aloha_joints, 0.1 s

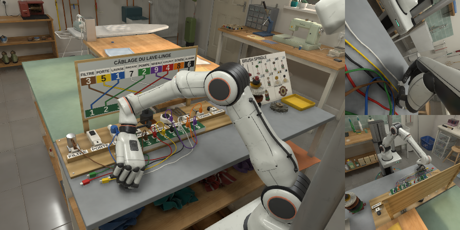R joints -22 35 90 2 99 152, 494 318 3, 7 42 -91, -100 2 -7, 1, tips 24 49 154, 26 81 156, 9 61 101, -14 57 90, -30 57 81. Torso joints 401. Base. Camera -167 578 727, 70 -50 -51, -55 -83 6
[-0.391, 0.605, 1.571, 0.029, 1.732, 2.645, 0.01, 0.024, 0.049, 0.154, 0.026, 0.081, 0.156, 0.009, 0.061, 0.101, -0.014, 0.057, 0.090, -0.030, 0.057, 0.081, 0.401, 0.000, 0.000, 0.000]

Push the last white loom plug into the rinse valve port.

[-0.391, 0.606, 1.572, 0.030, 1.731, 2.644, 0.00, 0.025, 0.055, 0.152, 0.027, 0.075, 0.154, 0.009, 0.061, 0.096, -0.014, 0.057, 0.086, -0.029, 0.057, 0.078, 0.401, 0.000, 0.000, 0.000]
